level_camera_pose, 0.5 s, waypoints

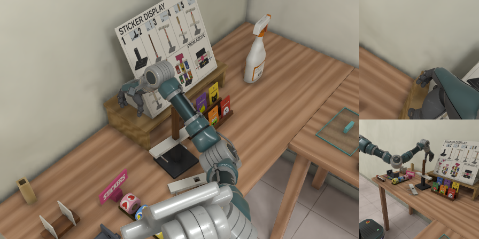R -173 968 990, -9 99 -7, -76 -2 65, 58, tips 15 10 124, 24 83 126, 6 83 125, -10 40 66, -22 39 59. Base. Camera 1209, 0 72 70, 100 1 0
R457742498491599493424498565058t500500500i500500500m500500500r500500500l500500500 B500500500

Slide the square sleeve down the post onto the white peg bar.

R414752473493600495425498567058i500501500l501501499
